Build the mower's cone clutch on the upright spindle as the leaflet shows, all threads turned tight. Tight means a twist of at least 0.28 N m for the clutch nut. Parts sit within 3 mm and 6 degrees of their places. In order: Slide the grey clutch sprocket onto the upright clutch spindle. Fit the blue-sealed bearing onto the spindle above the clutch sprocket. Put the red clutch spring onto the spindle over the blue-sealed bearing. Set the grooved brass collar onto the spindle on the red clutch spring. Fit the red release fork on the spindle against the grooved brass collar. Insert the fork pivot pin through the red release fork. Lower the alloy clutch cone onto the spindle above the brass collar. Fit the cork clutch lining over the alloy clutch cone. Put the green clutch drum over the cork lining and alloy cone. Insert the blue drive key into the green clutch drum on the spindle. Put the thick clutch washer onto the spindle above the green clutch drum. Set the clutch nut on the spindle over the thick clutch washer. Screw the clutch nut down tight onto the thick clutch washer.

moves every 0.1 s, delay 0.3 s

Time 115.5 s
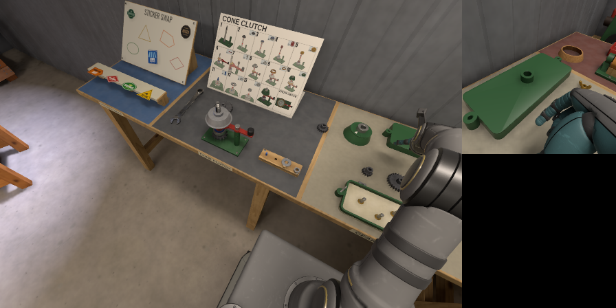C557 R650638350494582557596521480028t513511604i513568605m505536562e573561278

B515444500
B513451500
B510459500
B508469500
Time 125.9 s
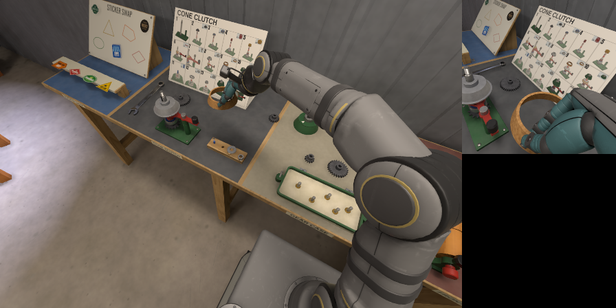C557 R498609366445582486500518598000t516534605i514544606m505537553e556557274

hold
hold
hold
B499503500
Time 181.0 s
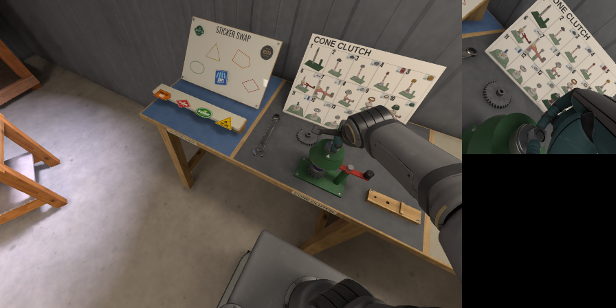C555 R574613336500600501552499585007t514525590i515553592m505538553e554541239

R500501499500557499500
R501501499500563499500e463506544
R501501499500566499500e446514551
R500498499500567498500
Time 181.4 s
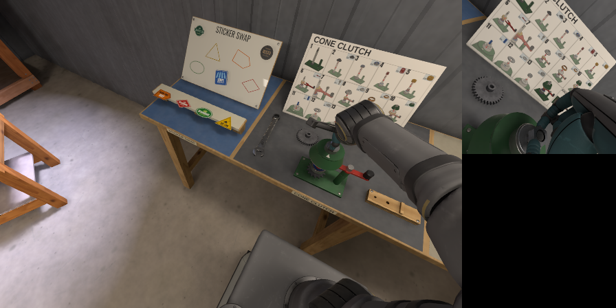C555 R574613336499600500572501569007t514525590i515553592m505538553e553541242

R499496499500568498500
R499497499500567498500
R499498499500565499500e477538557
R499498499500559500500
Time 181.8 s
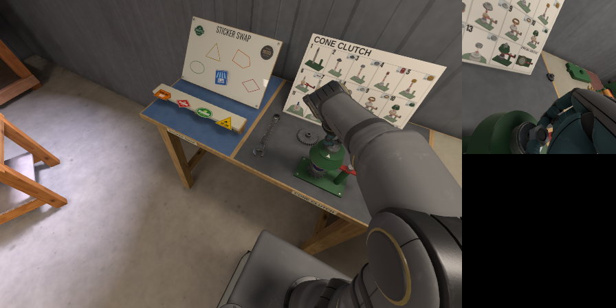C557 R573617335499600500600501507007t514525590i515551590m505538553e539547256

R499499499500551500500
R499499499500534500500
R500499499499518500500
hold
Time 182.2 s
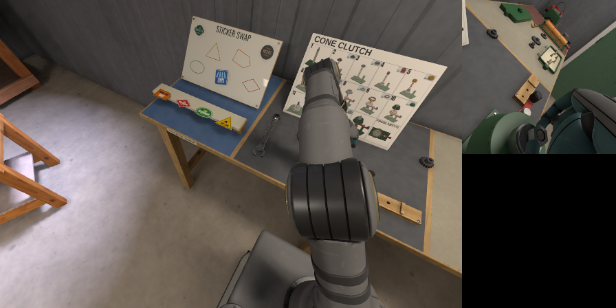C557 R573616335500600500579500438007t514525591i515551592m505538553e529558274

hold
hold
hold
Rt501504498i501496498
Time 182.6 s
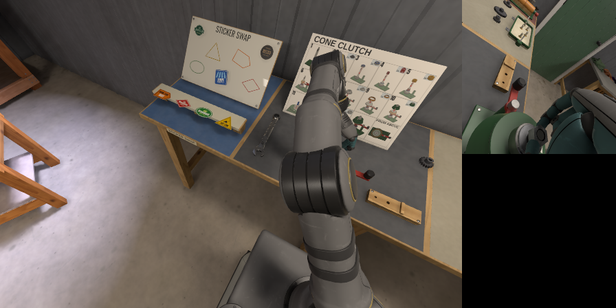C557 R572616335500600500557499418007t514525591i515551592m505538553e529564281

Rt500501500i500499500
Rt500499500i500501500
Rt500498500i500502500
R500499500t500497500i500502500
Rt499497500i499503500
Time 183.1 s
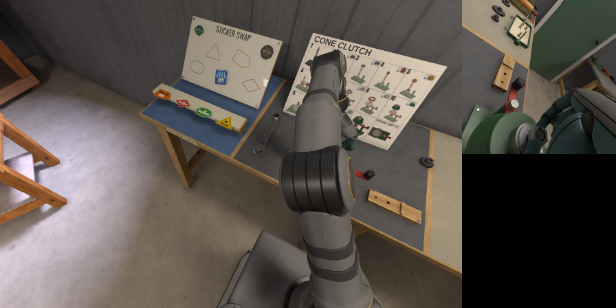C557 R572616335500600499556499417008t515524591i515552592m505538553e530564282

Rt499494500i499508499m500499504
Rt499497500i499506500m500498506
Rm500499507
Ri500501500m500500505
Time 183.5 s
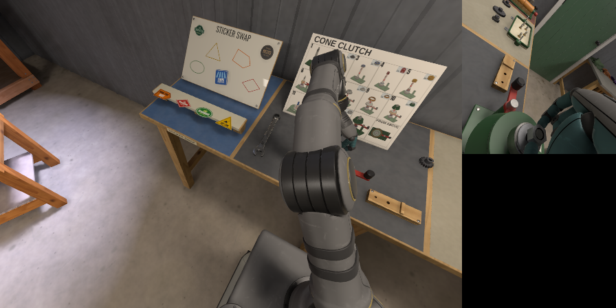C557 R572616335500600499557499418013t514521591i514555592m505538553e530564282

R501500499501492500500m500500504
R502499499501477500500m500500503e497484481
R502499499500459500500
R501499500500443500500e503465452
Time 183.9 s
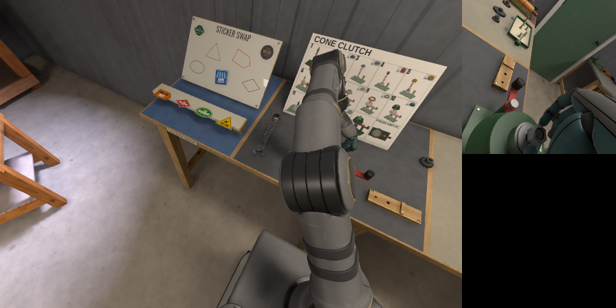C557 R572616335500600499557499418017t514519591i514560592m505536560e530564282

R501500500500434500500
R501500500500429500500e531461437
R501500501500428500500
R500501501500428500500
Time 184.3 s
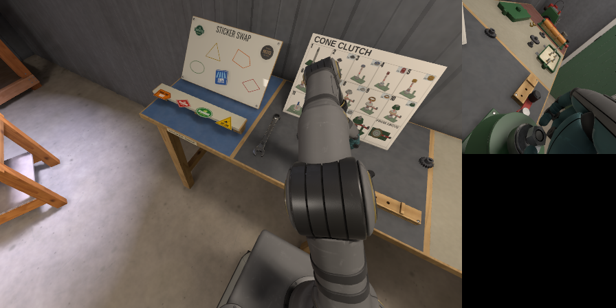C557 R573616335500600500587500451017t514519591i514560591m505536562e529557273

R499501501500427500500e577485443
R499501501500427500500
R499500501501427500500
R500498501501428500500
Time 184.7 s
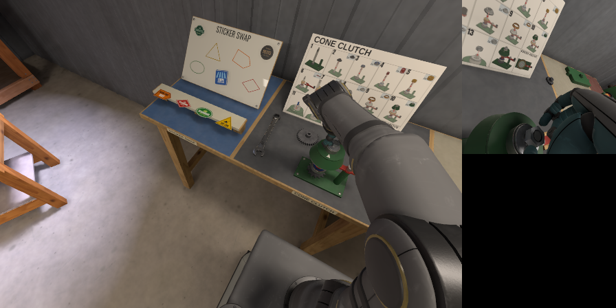C557 R573616335500600500596500529017t514519591i514560591m505536562e541545253

R500498501501428500500
R501499501501428500500
R502501501501428500500
R501503501500428500500
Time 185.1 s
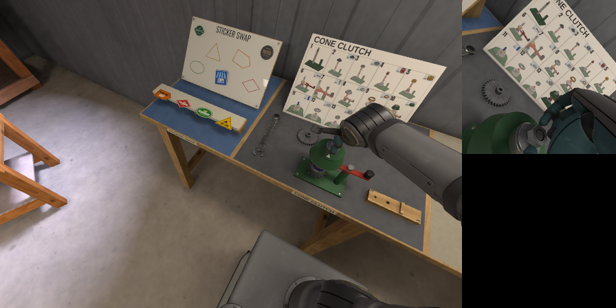C557 R572616335500600500544500590017t514519591i514560591m505536562e567546237

R501503501500427500500
R500503500500427500500
R500503500500427500500e527561556
R500502500500427501500
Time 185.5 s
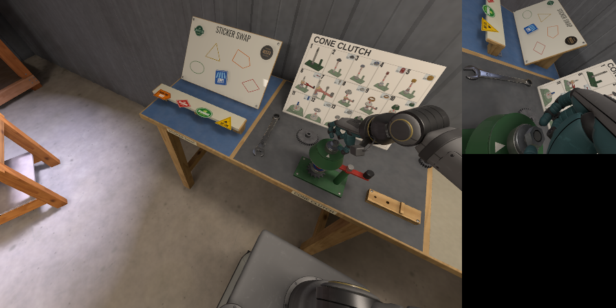C555 R574613336500600500467500594017t514519591i514560591m505536562e597562235

R500502500500430501500
R499501499500437501500
R499500499500452500500
R500499499500471500500
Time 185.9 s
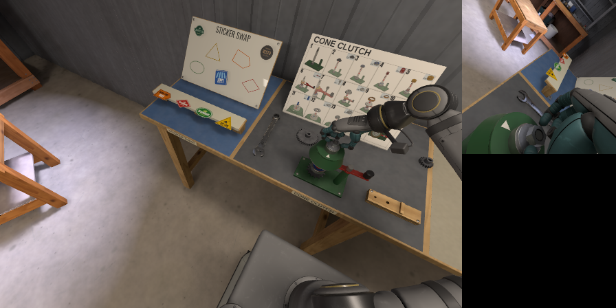C555 R574613336500600500409500541017t514519591i514560591m505536562e609583250

hold
hold
hold
hold
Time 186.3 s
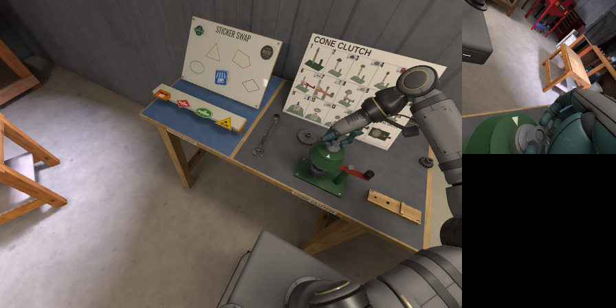C557 R572617335499600500401499489017t514519591i514560591m505536562e606591266

hold
hold
Rt501505500i501495500
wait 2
Ri500495500
Ri500495500
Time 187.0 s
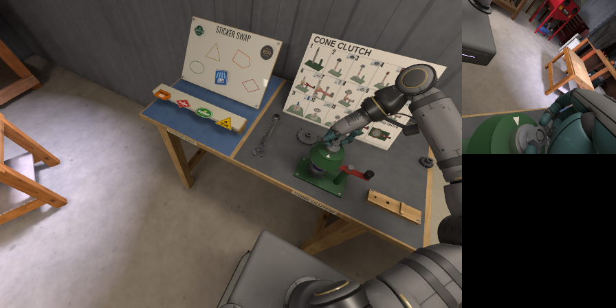C555 R574614336499600500401499489016t514519591i514560592m505536562e606588267

Rt500502499i500495500
Rt500500499i500499500
Rt500501499i501498499
Rt500504498i501495497m500500498
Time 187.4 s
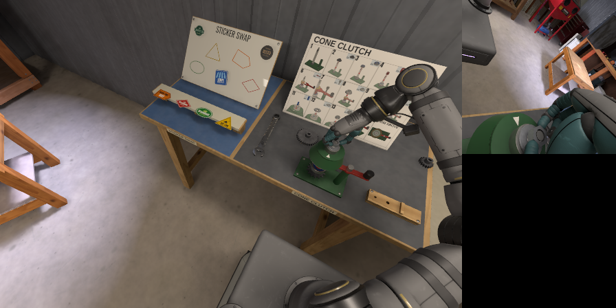C555 R574614336499600500401499489009t514523591i515553592m505536562e606588267

Rt500507497i501493496m500500497
R501499500500508500500
R501499500500523500500t501507498i502492497m500500497e509499479
R501499500501541500500m500500497
R501499500501556500500
R501499500500566500500m500500497e506475439
R501499500500571501500
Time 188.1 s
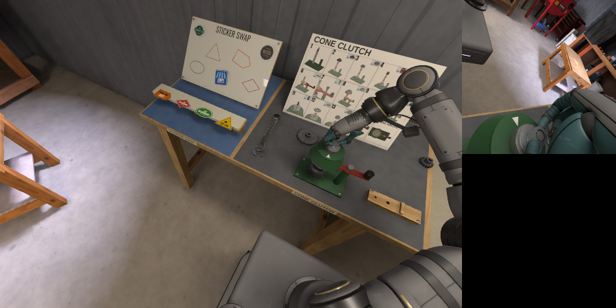C557 R572617335500600500400500495007t514525590i515552591m505536559e606590265

R501499500501572501500
R501499500501573501500i500492496m500500498e462435450
R501499499501572501500
R500499499501572501500
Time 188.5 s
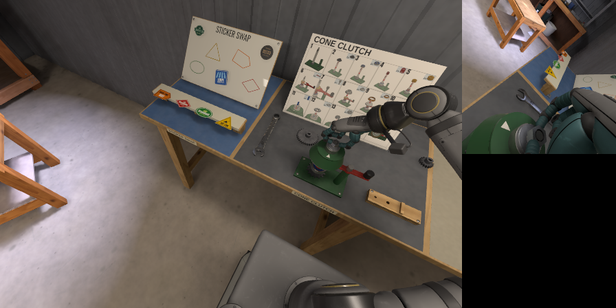C555 R574613336501600499420501560007t514525591i516552592m505536556e609580247

R500499499501572501500m500501499
R500501499501573500500
R500503500501573500500
R500504500501573500500
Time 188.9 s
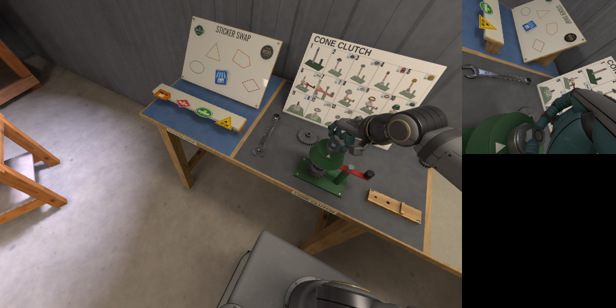C557 R572616335500600499487501599007t515525591i515552592m505536554e593561233

R501504500500573500500
R501503499500573499500
R500502499500573499500
R500502499500573499500e430524562
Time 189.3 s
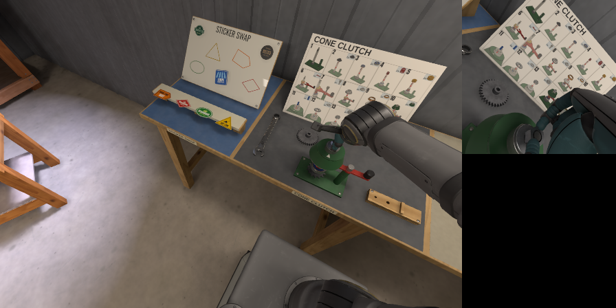C557 R573615335500600500563501577007t515525590i515552592m505537553e562545239

R500502500500573499500
R500502500500573499500e464539566
R500502500500569500500
R500503500500563500500
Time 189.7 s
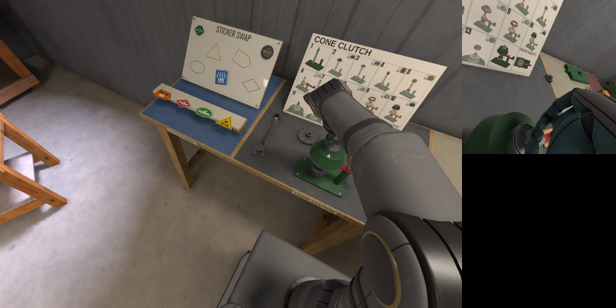C557 R573615335500600500600500507007t515525590i515552592m505537553e538547256

R500503500499548500500
R500502500499529500500
R500502500
hold
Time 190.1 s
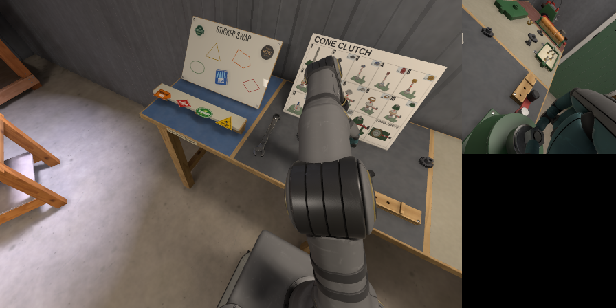C557 R573615335500600501576500435007t514524590i515552592m505537553e529559275

hold
hold
Rt501505499i501494497
Rt500502500i500498499
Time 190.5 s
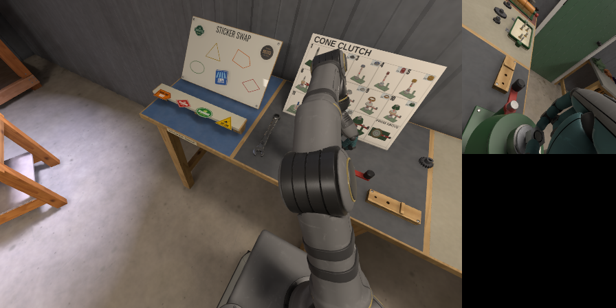C557 R573616335501600500557500418007t515525590i515552592m505537553e529564281

Rt500499500i500501500
Rt500498500
Rt500497500i500502500
Rt500497500i500503500
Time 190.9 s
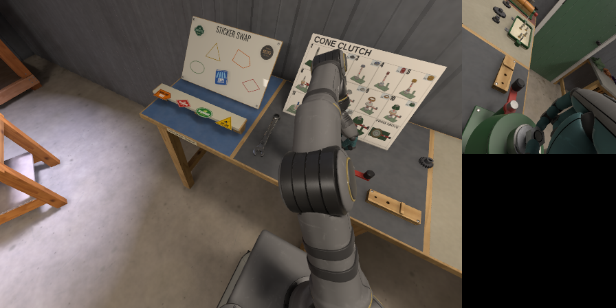C557 R573616335501600500557500418008t515524590i515552592m505537553e529564282

Rt499494500i499508500m500500501
Rt499496500i499507500m500499505
Rt499498500i499504500m500499506
Rm500499506
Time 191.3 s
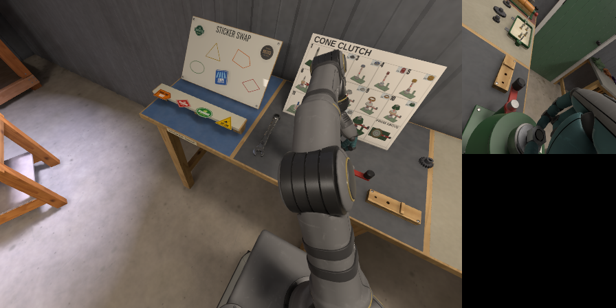C557 R573616335500600500557500418012t515521590i515555592m505537553e529564281

R501500499500498500500m500500505
R501500499500485500500e499489488
R501500500500468500500
R501499500500450500500
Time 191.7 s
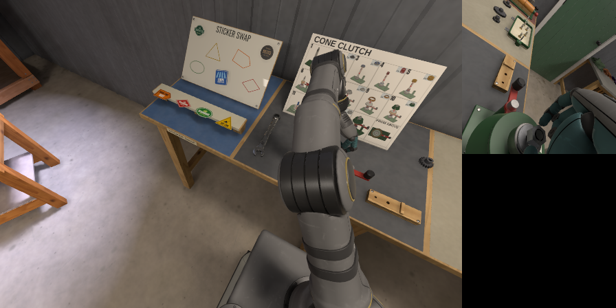C557 R573616335500600500557500418017t514518590i514560592m505536559e529564281

R501499500500438500500e508463447
R501499500500431500500
R501500500500428500500
R500501501500428500500
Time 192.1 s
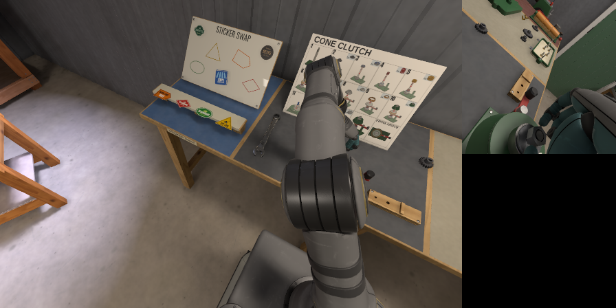C557 R573616335500600500583500444017t514518590i514560592m505536562e528559275

R499502501500427500500
R499502501500427500500e582491445
R499502501500427500500
R500499501501428500500
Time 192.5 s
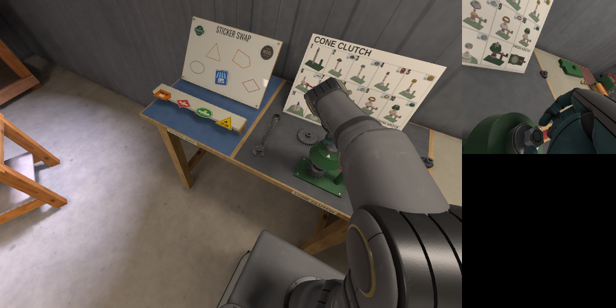C557 R573616335500600500598500520017t514518590i514560592m505536562e538547255

R500497501501428500500
R501498501501428500500
R501500501501428500500
R502502501500428500500
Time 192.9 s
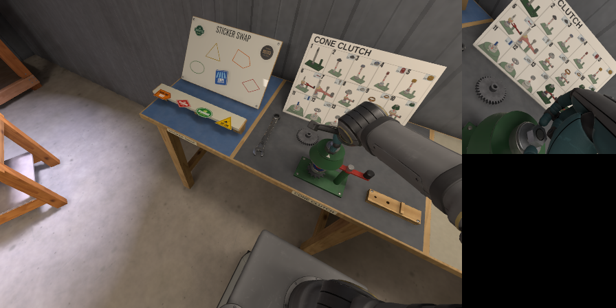C557 R573616335500600499552500585017t514518590i514560592m505536562e564545238

R501503501500427500500
R501504500500427500500
R500503500500427501500
R500503500500427501500e518554560
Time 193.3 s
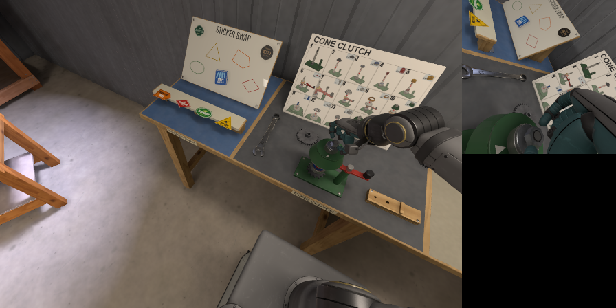C555 R574613336500600500477500597017t514518590i514560592m505536562e594559234

R499502500500428501500
R499502500500433500500
R500500499500443500500
R500499499500461500500
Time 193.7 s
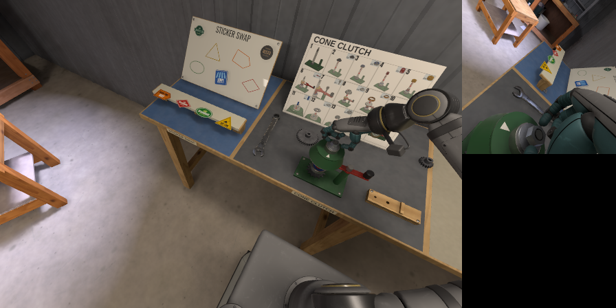C555 R574613336500600500413500550017t514518590i514560592m505536562e609581248

hold
R500499500500492500500
hold
hold
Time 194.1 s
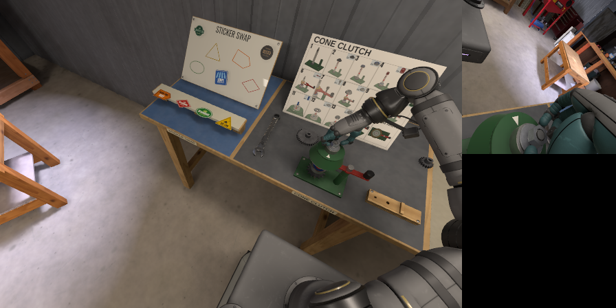C557 R572617335499600500400499490017t514518590i514560592m505536562e606591265

hold
Rt501505500i501495500
hold
Ri501495500
Ri500495500
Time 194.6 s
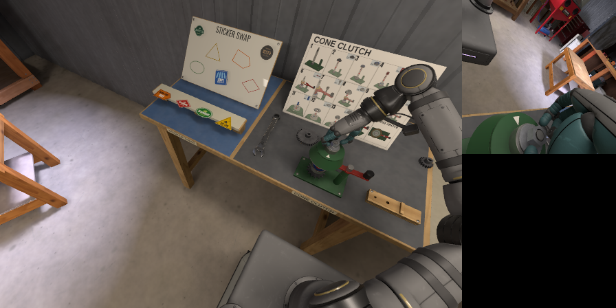C555 R574614336500600500401499488017t514518590i514560592m505536562e606588267

Rt500502500i500495500
Ri500495500
Ri500499499
Rt500501499i501497498
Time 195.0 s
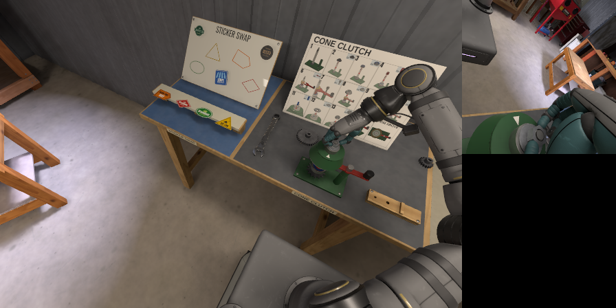C555 R574614336500600500401500488009t514523590i515554592m505536562e606588267

Rt500504498i501494497m500500498
Rt501506497i502492496m500500497
R501500499500508500500e504502492
R501500500500524500500t501507497i502491496m500500497
R501499499500541500500i501491496m500500497
R501499500500557500500e513486446
R501499500501566500500m500500497
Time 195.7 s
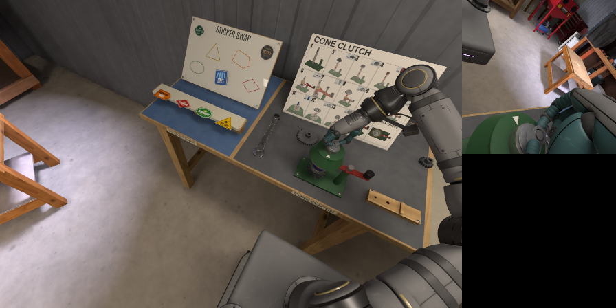C557 R572617335500600500401500488007t515524590i516552592m505536559e605591267

R501499500501571500500
R501499500501572501500e482449441
R501500499501572501500m500500498
R501499499501572501500
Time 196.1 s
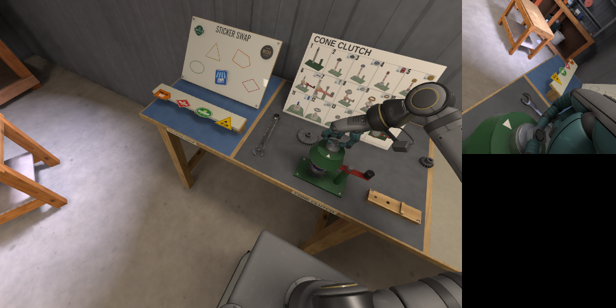C555 R574614336501600500415501552007t515525590i515552592m505537556e609584253

R500499499501573501500
R500500499501573501500
R500502499501573501500m500501499
R500504500501572500500
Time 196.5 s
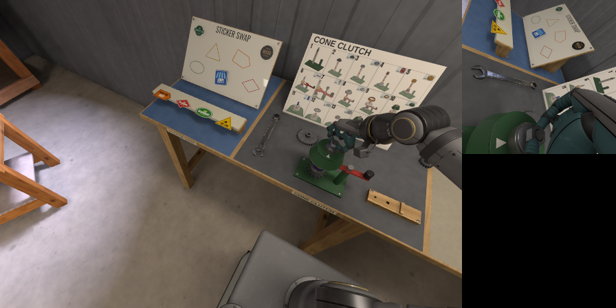C555 R574614336501600499479501598007t515525590i515552592m505537554e600565236

R500504500501573500500
R500504500501573499500
R500503500501573499500
R500503500500573499500
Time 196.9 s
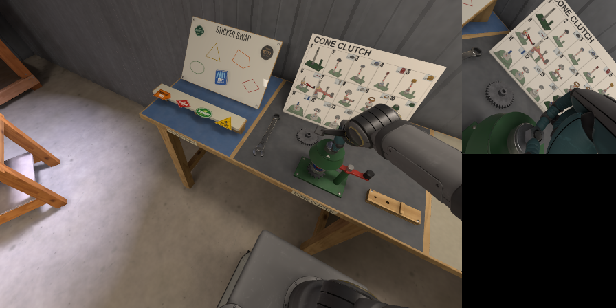C557 R573616335500600499555501584007t515525590i515552593m505537553e569546236

R500503500500573499500e429526562
R500503500500573499500
R500503500500573500500e464540566
R500504500500570500500
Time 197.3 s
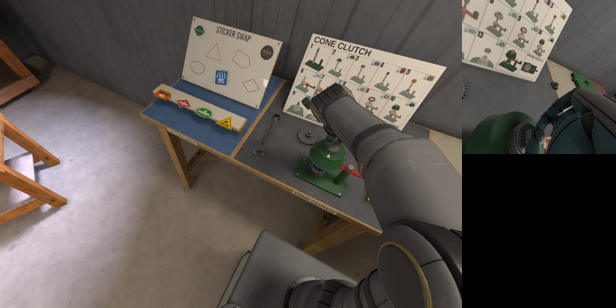C557 R573616335500600500596500527007t515525590i515552592m505538553e543545251

R500504500500563500500
R500504500499548500500e505529540
R500503500499529500500e507517523
hold
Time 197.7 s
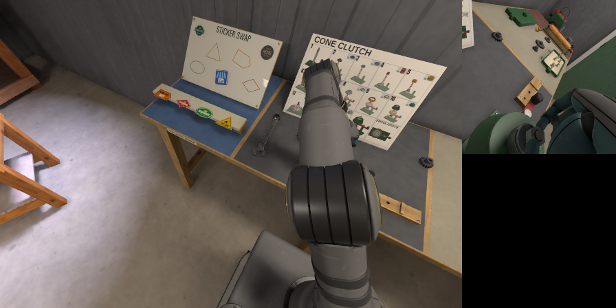C557 R573616335500600500581500441007t515525590i515552592m505538553e529556271

R501503499
hold
hold
Rt500505499i501493497
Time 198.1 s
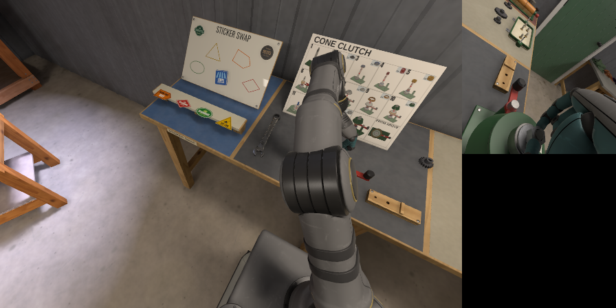C557 R573616335501600500557499418007t515525590i515552592m505538553e530563281

Rt500502500i500497499
Rt500499500i500501500
Rt500499500i500502500
Rt500498500i500503500
Rt500497500i500503500
Rt499494501i499507500m500500501
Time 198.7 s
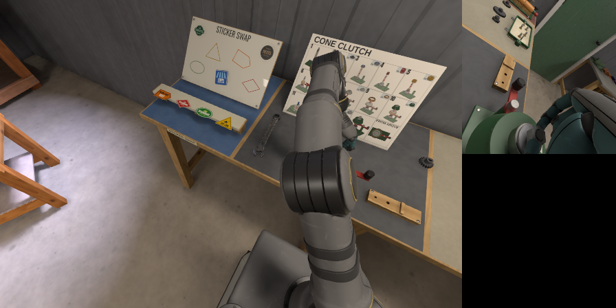C557 R573617335501600500557499418008t515524590i515552592m505538553e530563281

Rt499493500m500499505
Rt499497500m500500505
Rm500500505
R501499500500498501500t500502500m500500505
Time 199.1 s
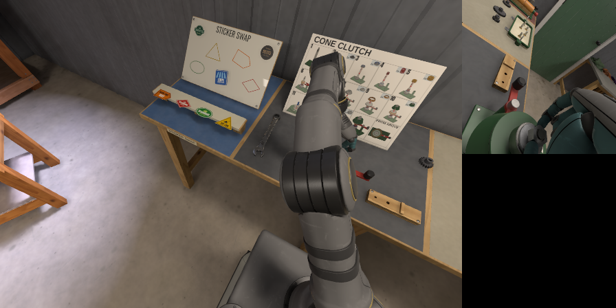C557 R573617335501600499557499418013t515521590i515556592m505538553e530564281

R501499500500484501500
R501499500500468500500m500500503
R501499500501451500500m500500502e496472459
R501499500501439500500
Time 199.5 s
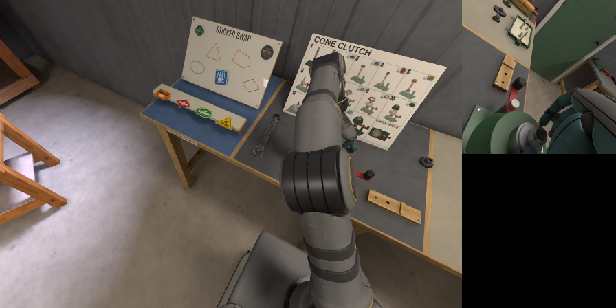C557 R573617335500600499557499418018t514518590i514561592m505537559e530563281

R501500500500432500500e521461439
R501500500500429500500
R500501501500428500500
R499501501500427500500
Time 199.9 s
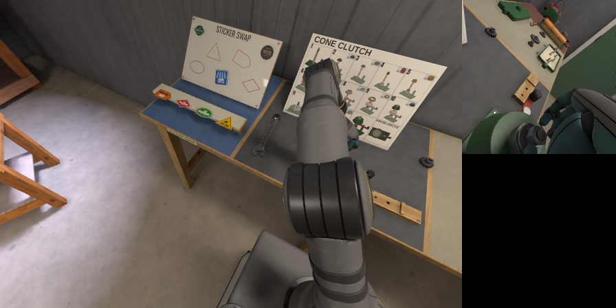C557 R573617335500600500587500451017t514519590i514561592m505537562e528556271

R499502501500427500500e582489445
R499502501500428500500
R499499501501428500500
R500497501501428500500
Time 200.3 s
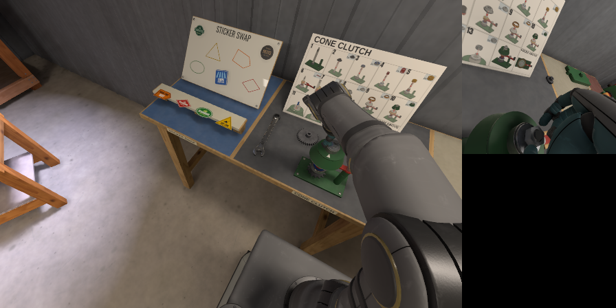C557 R573616335500600500596500529017t514519590i514561592m505537562e544545250

R501498501501428500500
R502500501501428500500
R501502501501428500500
R501503501500428500500
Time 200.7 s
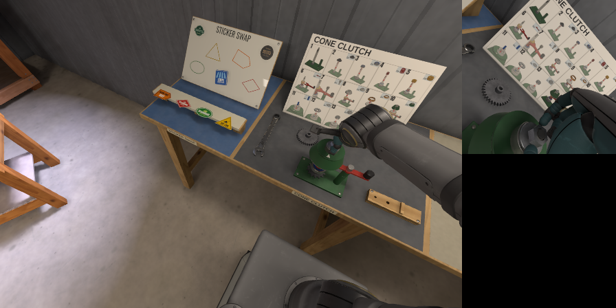C557 R572617335500600499544501590017t514519590i514561592m505537562e571547236

R500503501500428500500
R500502500500427500500e536568550
R500502500500427501500
R500502499500428501500
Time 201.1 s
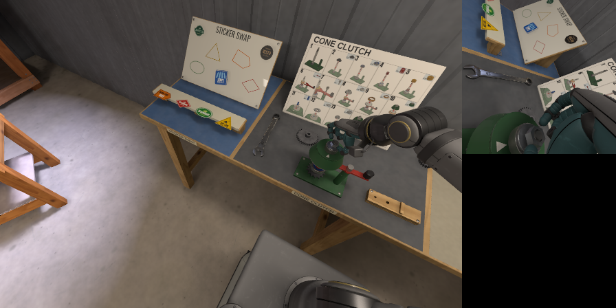C555 R574613336501600500468500595017t514519590i514561592m505537562e600566236

R500501499500434501500
R499500499500443500500e487516553
R499499500500461500500
R500499500
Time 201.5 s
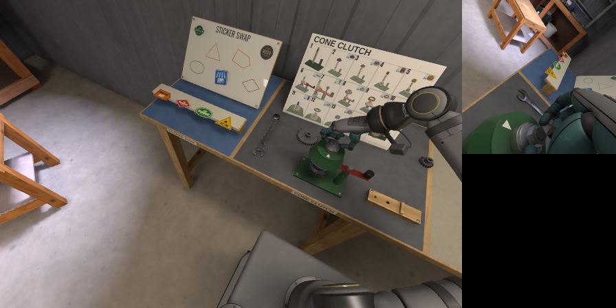C555 R574614336500600500409500542017t514519590i514561592m505537562e609585253

hold
hold
hold
hold
